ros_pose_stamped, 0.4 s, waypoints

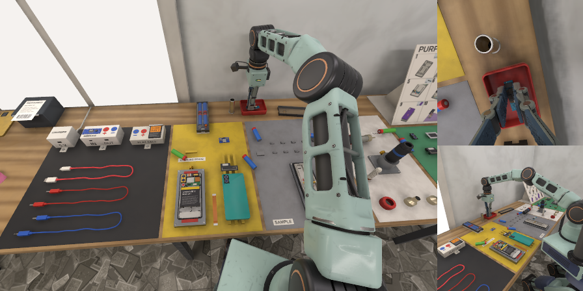R 659 247 31, 0 0 -100, 92 40 0, 13. Base. Camera -10 160 595, 57 20 -79, 33 -94 0
pose: {position: {x: 0.6593, y: 0.2474, z: 0.0314}, orientation: {x: 0.549, y: 0.836, z: 0.000, w: 0.002}}
gripper: {position: 0.0132}
base: {forward: 0.0000, left: 0.0000, turn_left: 0.000}

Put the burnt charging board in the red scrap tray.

pose: {position: {x: 0.6594, y: 0.2477, z: 0.0222}, orientation: {x: 0.549, y: 0.836, z: 0.002, w: 0.002}}
gripper: {position: 0.0080}
base: {forward: -0.0003, left: 0.0000, turn_left: 0.000}
